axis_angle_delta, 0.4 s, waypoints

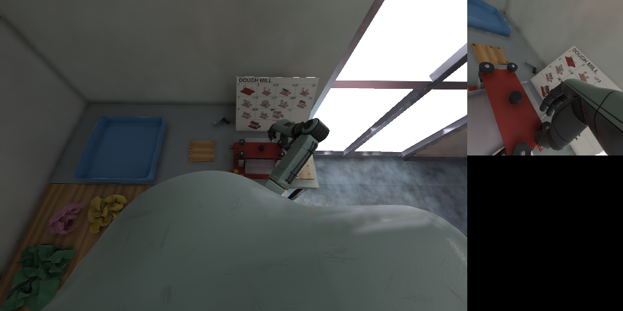R 452 -378 946, 0 0 -100, 99 16 0, 42, tips 16 23 149, 30 84 150, 8 84 150, -13 48 80. Base. Camera 89 -22 1699, 43 -15 -89, -34 -94 0

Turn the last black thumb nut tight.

position: 3.8 -0.8 0.0; rotation: 0.98 0.14 0.15 0.2; gripper: 3.5; thumb: 0.4 0.8 -0.1; ring: 0.0 0.0 0.0
base: 0.0 0.0 0.1
